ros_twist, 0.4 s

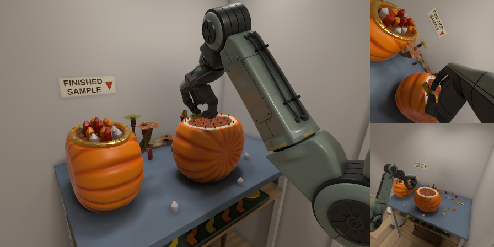R 564 -115 251, -3 -41 -91, 98 -19 5, 3, tips 23 39 128, 25 69 131, 8 54 76, -14 52 67. Base. Camera 220 336 414, 64 -70 -31, -73 -68 2

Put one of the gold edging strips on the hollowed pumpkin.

twist: {linear: {x: -0.019, y: -0.165, z: -0.026}, angular: {x: 0.01, y: -0.01, z: -0.53}}
gripper: {position: 0.000}
thumb: {thumb_x: 0.000, thumb_y: 0.000, thumb_z: 0.000}
index: {index_x: 0.000, index_y: 0.000, index_z: 0.000}
middle: {middle_x: 0.000, middle_y: 0.000, middle_z: 0.000}
ring: {ring_x: 0.000, ring_y: 0.000, ring_z: 0.000}
cmd_vel: {linear: {x: 0.000, y: 0.000}, angular: {z: 0.000}}
